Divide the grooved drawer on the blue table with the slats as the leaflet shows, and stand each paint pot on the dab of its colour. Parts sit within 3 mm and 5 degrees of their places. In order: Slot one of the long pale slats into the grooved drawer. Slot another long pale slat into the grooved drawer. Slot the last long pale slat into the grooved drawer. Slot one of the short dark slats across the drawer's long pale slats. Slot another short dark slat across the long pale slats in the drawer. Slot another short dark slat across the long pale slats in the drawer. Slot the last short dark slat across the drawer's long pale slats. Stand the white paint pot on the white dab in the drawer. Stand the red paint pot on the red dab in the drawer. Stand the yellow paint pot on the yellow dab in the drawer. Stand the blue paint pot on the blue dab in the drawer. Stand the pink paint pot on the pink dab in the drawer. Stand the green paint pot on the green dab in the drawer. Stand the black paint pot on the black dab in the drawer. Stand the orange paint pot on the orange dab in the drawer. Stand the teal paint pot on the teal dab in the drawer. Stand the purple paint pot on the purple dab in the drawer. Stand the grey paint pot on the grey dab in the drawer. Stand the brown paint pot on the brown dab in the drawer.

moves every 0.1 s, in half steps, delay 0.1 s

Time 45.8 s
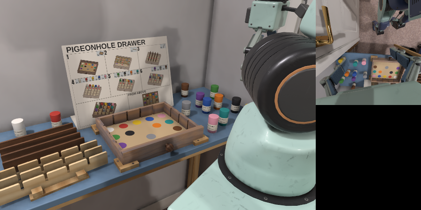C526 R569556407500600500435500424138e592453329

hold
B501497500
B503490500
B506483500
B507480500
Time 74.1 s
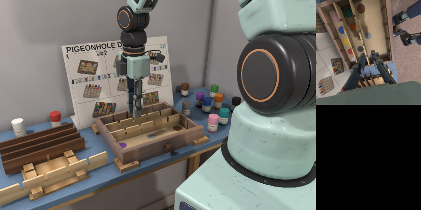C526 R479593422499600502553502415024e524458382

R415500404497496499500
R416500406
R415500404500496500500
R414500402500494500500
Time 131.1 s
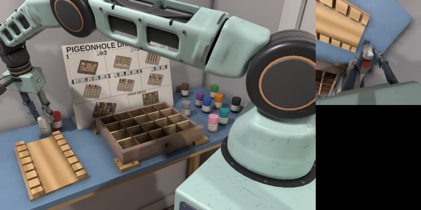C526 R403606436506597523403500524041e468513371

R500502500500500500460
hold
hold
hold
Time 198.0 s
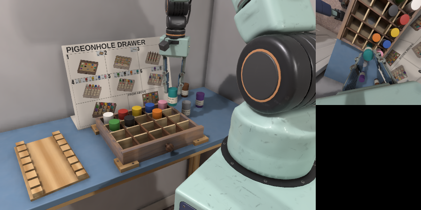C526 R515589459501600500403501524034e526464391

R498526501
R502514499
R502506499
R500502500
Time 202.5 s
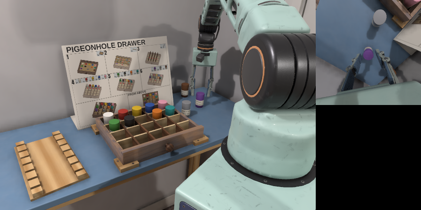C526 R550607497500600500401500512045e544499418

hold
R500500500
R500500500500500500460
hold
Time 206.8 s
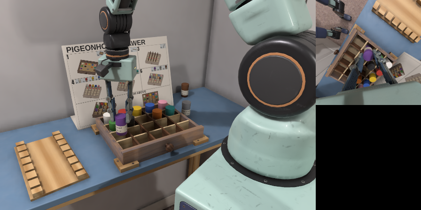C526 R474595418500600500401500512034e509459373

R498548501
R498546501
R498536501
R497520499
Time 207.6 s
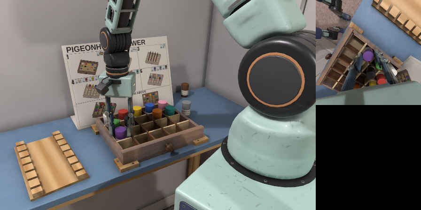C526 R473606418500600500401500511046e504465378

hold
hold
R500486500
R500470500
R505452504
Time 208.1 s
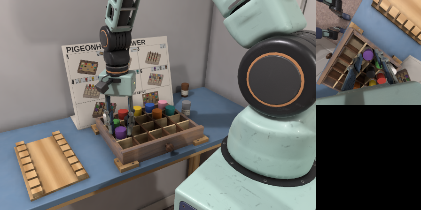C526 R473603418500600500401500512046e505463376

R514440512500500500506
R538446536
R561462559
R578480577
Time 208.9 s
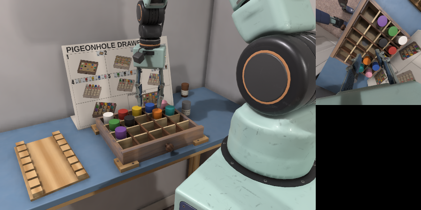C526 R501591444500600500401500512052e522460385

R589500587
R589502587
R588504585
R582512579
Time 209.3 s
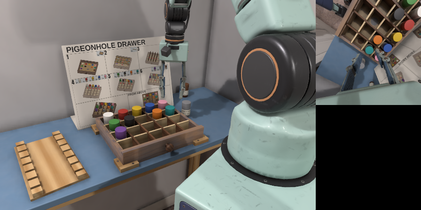C526 R521591463500600499401500511052e530467396

R570520567
R547530544503500501500
R525534522
R507526508
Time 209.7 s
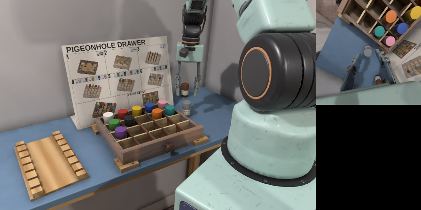C526 R532597474500600500401500511052e535475404

R499516503
hold
hold
hold
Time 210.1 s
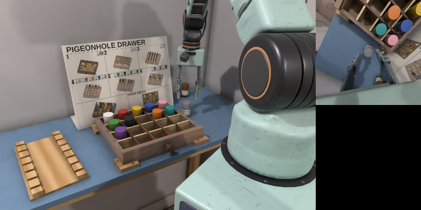C526 R532599474500600500401500511052e535476404

R500514500
R500530500
R500536500
R500530500500500500489
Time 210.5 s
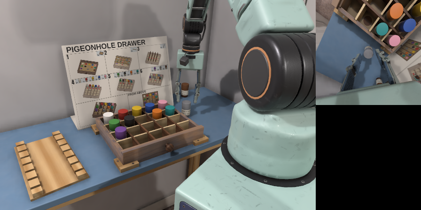C526 R532604474500600500401500511052e535478406

R500520500
R498510501
R500504500
hold
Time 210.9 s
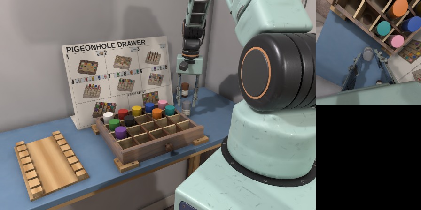C526 R532607474500600500401500511041e535480408

R500500500
R500500500500500500460
hold
hold
hold
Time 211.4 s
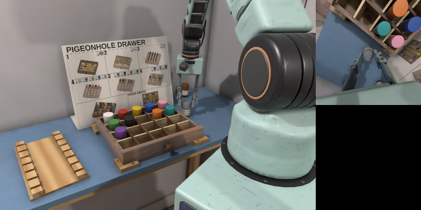C526 R532607474500600500401500511035e535480408

hold
hold
hold
hold
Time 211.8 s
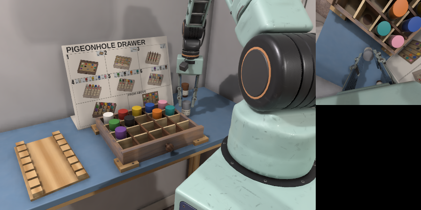C526 R532607474500600500401500511034e535480408

R500488500
R500472500
R500444500
R496422498
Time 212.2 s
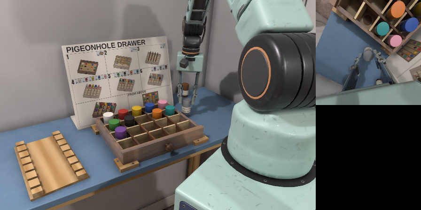C526 R532601474500600500401500511034e535476405

R486416485
R473422467
R452448443
R434472421
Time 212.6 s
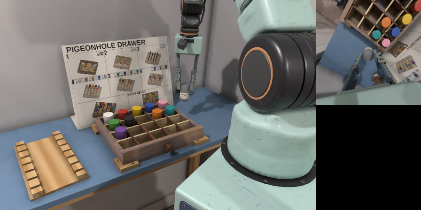C526 R526585467500600501401500512034e533465395

R424490408
R422496404
R423500406
R425504410
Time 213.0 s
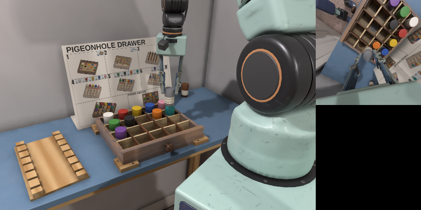C526 R509584447500600501401500512034e526457382

R434512421
R449522437e484496484
R470532465
R488536488
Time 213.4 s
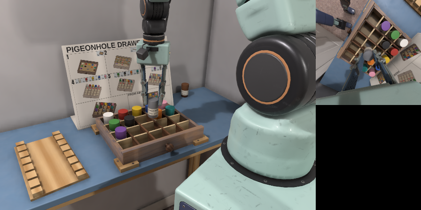C526 R498589433500600501401500511034e522455377

R496528498
R500516500
hold
hold
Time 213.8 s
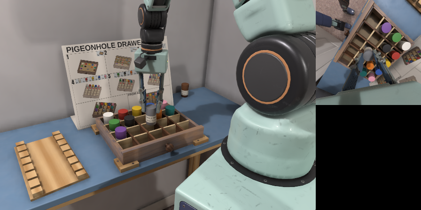C526 R497593433500600500401500511034e521457380

hold
R502510499
R502522499
R502538499
R500550500
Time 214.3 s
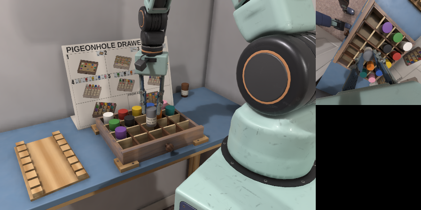C526 R498596433500600500401500511034e519459382

R499546498
R500534500
R502520499
R502512499500500500512
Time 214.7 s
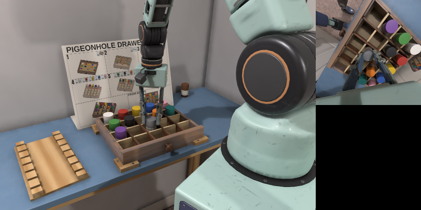C526 R498605433500600500401500511034e517464387

hold
R500502500
hold
hold
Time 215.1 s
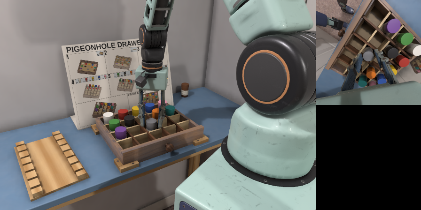C526 R498606433500600500401500511046e517464387

hold
R500488500
R501472502
R503452505
R507440512502500499506
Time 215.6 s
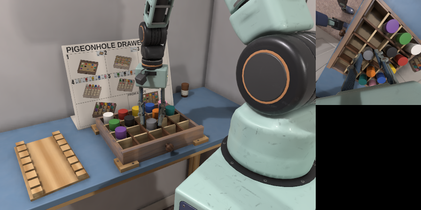C526 R498602433500600500401500511046e519461384

R522444541504500500500
R540458571506500499500
R554476594509500499500
R559490602511500498500
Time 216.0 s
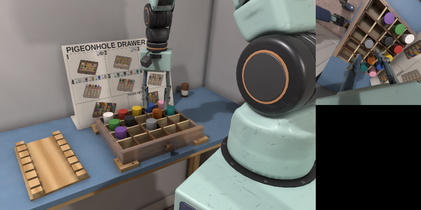C526 R504591444500600504401500511052e524459384

R562498608513500499500
R562502608513500499500
R560502609513500499500
R557500608515500498500
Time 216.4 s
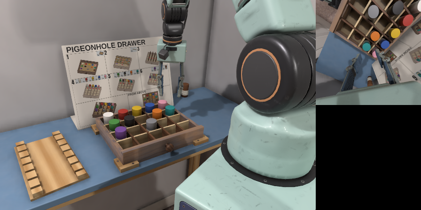C526 R518591467501599512401500511052e529465394

R557500608515500498500
R556500609513500499500
R552502611513500499500
R548502611515500498500
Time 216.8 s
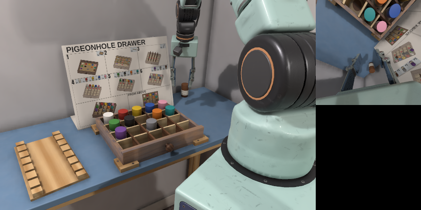C526 R530590491502598521401500511052e534475404

R536500607515500498500
R524502602513500499500
R505510590512500500500
R490520578511500498500
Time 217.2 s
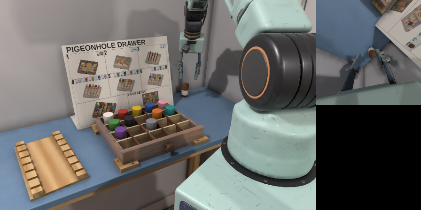C526 R538591514503596529401500511052e537490414

R487530552509500499500
R491538524
R495528508
R496516500
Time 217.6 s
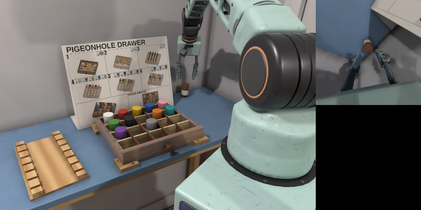C526 R536598523504594533401500511052e537500418

R497506499
hold
hold
hold
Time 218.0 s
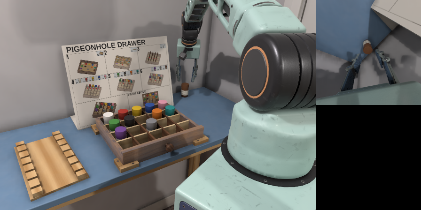C526 R536599523504594534401500511052e536500418

R499514498
R499530498
R497536499
R498530501502500499489
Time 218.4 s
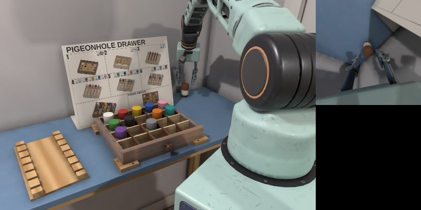C526 R536604523504594534401500511052e536503419

R499520498
R501512497
R500504500
hold
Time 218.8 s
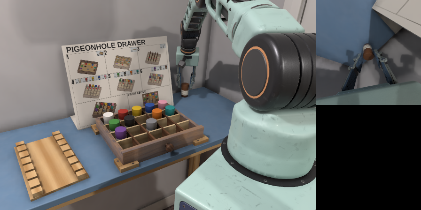C526 R536607522504594534401500511041e536504419

R500500500500500500460
hold
hold
hold
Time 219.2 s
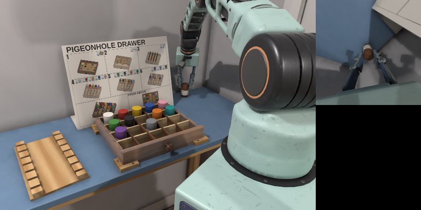C526 R536607522504594534401500511034e536504419

hold
hold
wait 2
R500488500
R500470500
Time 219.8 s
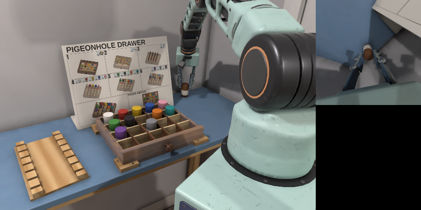C526 R536607522504594534401500511034e536503419

R500442500
R501424497
R500412484
R498418466
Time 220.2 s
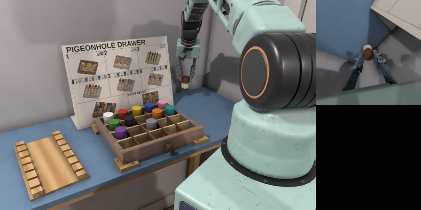C526 R536593522504594534401500511034e536493415

R499446436
R498476406
R491492387
R485496381
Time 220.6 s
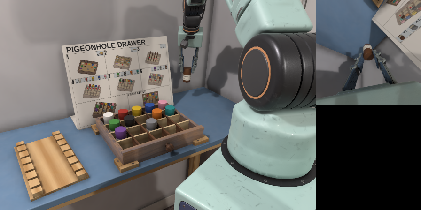C526 R535584506504593535401500511034e534473402

R480500380
R477502379
R474500383
R473500381
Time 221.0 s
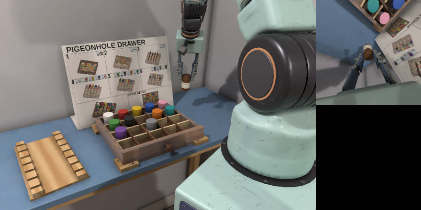C526 R530583479504593535401500511034e531459387

R471500380
R469504386
R473514404
R480526423
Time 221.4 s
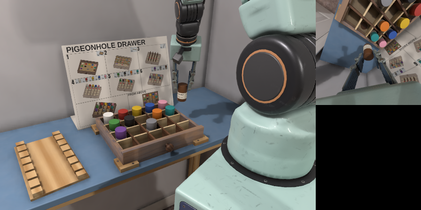C526 R524584454503594535401500511034e526451372

R489536458497502499500
R495538484
R499530498
R500516500
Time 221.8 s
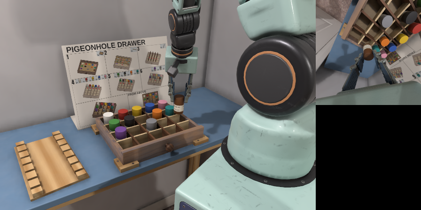C526 R521591446504594534401500512034e522453374

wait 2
R500500500
hold
R500502500
R500508496
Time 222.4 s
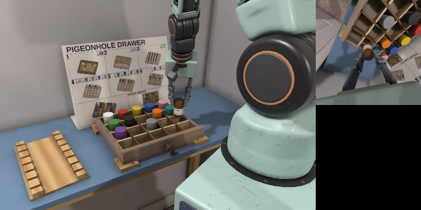C526 R522593446504594534401500512034e522454375

R499518494
R500536496
R501550497
R500546500
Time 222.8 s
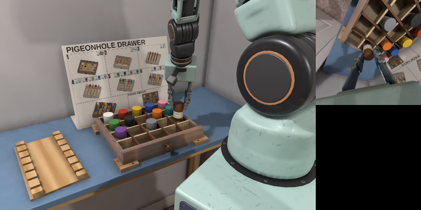C526 R521599445504594534401500512034e520457380

R500534500
R500522500
R500512500500498500512
hold
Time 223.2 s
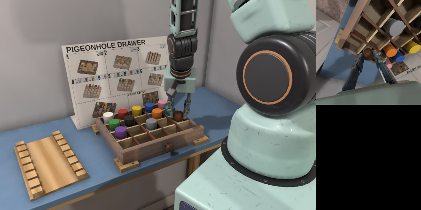C526 R521606445504594534401500512034e518461384

R500502500500500500500
hold
hold
hold
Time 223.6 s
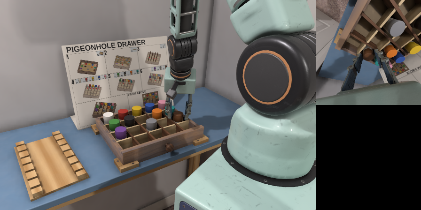C526 R521606445504594534401500511046e518461384

R502488499
R500472500500500500540
R497450499500500500540
R493430500497496499540
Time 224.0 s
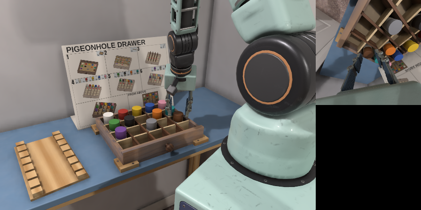C526 R521600445504594534401500511056e520457379

R471416499492484498540
R445412498484470496540e543464456
R418428495475456494540
R402448496471448494540
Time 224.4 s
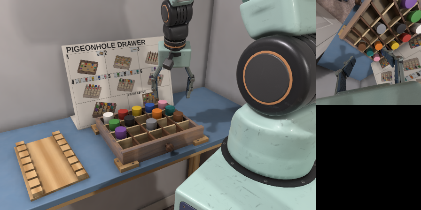C526 R510582444501597524401503490111e527450371

R396462494469448495527
R404468492472450496500
R429476494479462496500
R451484496486474499500
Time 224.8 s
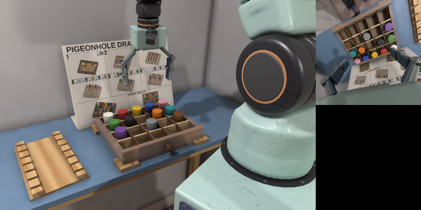C526 R491575443500600504410502456138e525454377

R471492499491484501500
R486496499496492500500
hold
hold
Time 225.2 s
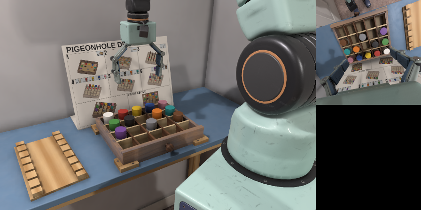C526 R487573443500600500414500449138e524456379

hold
R500500500
hold
hold
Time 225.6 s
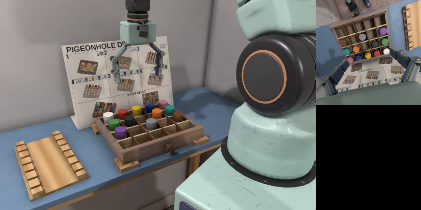C526 R487573443500600500414500449138e524456379

hold
hold
hold
hold
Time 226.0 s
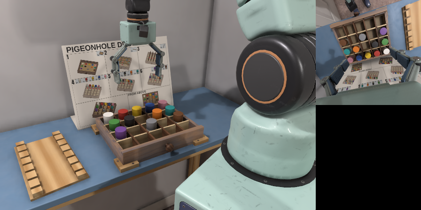C526 R487573443500600500414500449138e524456379

done
